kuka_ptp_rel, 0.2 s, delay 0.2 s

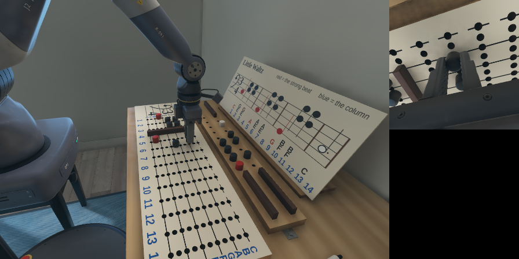R joints -8 49 91 0 40 9, 505 59 28, -1 0 -100, -2 -100 0, 20. Torso joints 506. Base. Camera 359 -481 383, 25 83 -50, 96 -28 1

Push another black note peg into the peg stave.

PTP_REL {A1 0.02, A2 0.49, A3 -0.07, A4 0.00, A5 -0.41, A6 -0.01}
GRIP(0.0)
